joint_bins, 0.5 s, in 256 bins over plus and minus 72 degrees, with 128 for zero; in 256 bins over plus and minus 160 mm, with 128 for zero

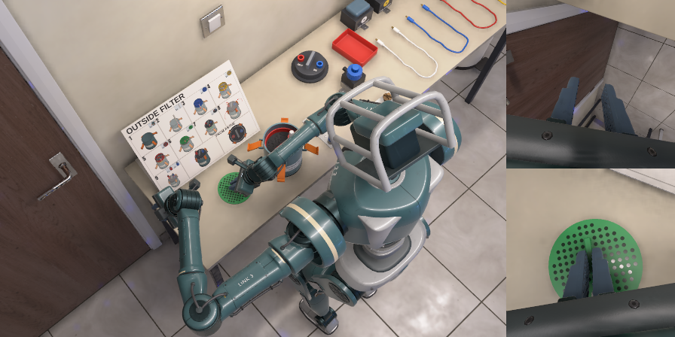R joints 61 -6 -98 78 -146 61 62, 431 189 22, 43 34 -84, 60 -80 -2, 7. L joints 78 90 -81 123 -124 73 -51, 432 450 217, 49 29 -83, -87 8 -48, 30. Torso joints 430. Base. Camera -220 553 1655, 36 -25 -90, -65 -76 -5

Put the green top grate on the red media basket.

139 131 137 142 138 143 127 0 128 128 128 128 128 128 128 69 128 128 128 128
